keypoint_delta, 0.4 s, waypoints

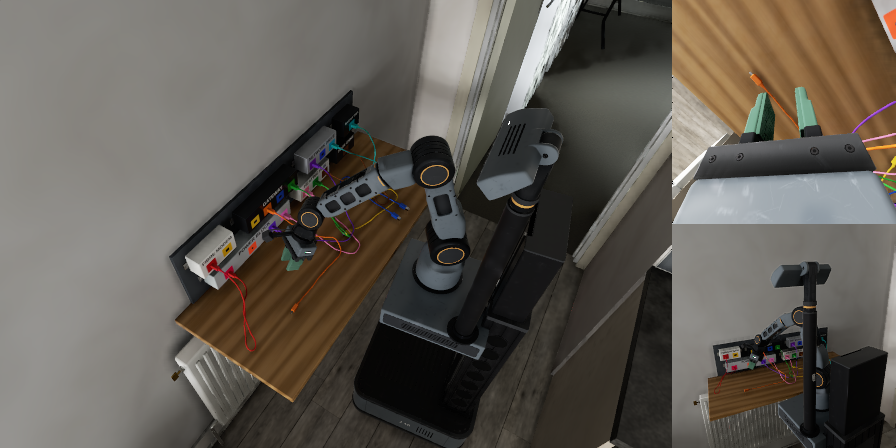R -132 1053 756, -37 91 -19, -46 0 89, 29. Base. Camera 2099, 0 76 65, 100 0 0

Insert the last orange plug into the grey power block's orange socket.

R497563462552499478516500446
